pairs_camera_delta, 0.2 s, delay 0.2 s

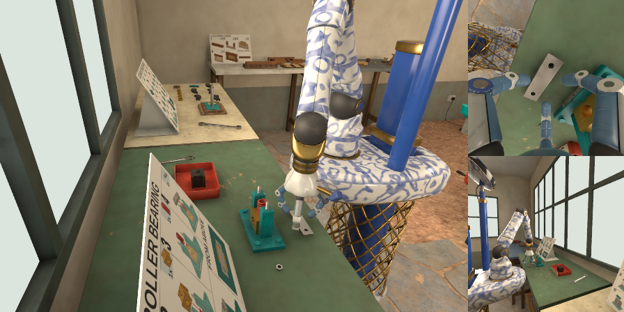R 167 162 751, -1 89 45, -98 9 -20, 56, tips 0 -36 137, 31 18 137, -31 18 137. Base. Camera 508, 2 -89 -46

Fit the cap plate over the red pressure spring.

position x=-1 y=+16 z=+9 grip=+1 thumb thumb_x=+0 thumb_y=+0 thumb_z=+0 index index_x=+0 index_y=+0 index_z=+0 middle middle_x=+0 middle_y=+0 middle_z=+0 | base forward=+0 left=+0 turn_left=+0.0
